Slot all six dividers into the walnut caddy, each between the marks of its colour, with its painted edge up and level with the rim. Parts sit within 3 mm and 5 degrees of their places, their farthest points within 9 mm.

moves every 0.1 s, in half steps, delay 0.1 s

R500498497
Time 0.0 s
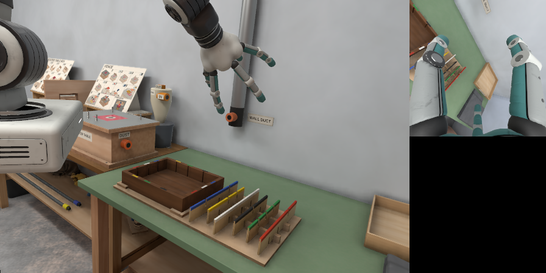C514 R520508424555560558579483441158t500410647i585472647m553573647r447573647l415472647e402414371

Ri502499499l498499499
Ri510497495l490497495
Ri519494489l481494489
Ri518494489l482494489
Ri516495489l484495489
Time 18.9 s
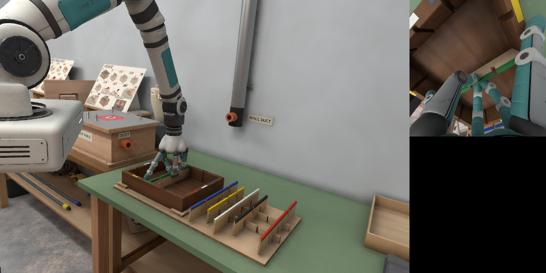C514 R476599483503600500581498441003t500492645i611464631m506509647r494509647l400467640e445452434

Rt500490499i505498495m504506500r496506500
Rt500494501i505498495r497504500
Rt500498501i505498495r499502499
Rt500500502i504499496m501500499
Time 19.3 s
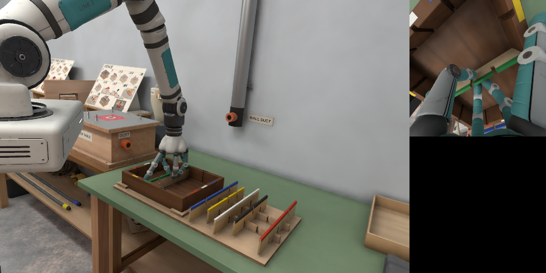C514 R476599483503600500581498441020t500481644i615463627m510514647r490514647l400467640e445452434

hold
hold
hold
R499472499i495501505r500499499l487496489
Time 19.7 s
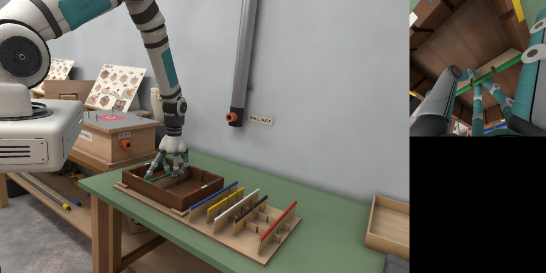C514 R476599483503600500581498441020t500482646i617462624m510514646r490515647l400467640e445452434

R500450497t500503499m498497499r502496498l488496490
R509450489t500500501i496501504m500499500r500499500l488496490
R521468479t500501499i498501502m499499499r501498499l495499495
R540482469t500500501m501501501r499501501
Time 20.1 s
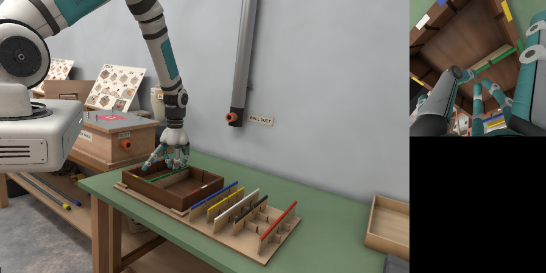C514 R478590481503600500581498441017t500483646i613463629m510513646r491513646l388464630e444446429

R553490460500500503500l499500499
R564494451t500500501
R573496446
R574496442500502500500
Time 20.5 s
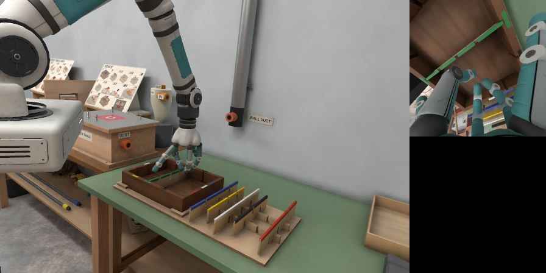C514 R492589471501600500581499441018t500483647i612464630m510514647r490513647l387464629e451445423

R576498440
R577498442
R574498444
R564502448499500501500
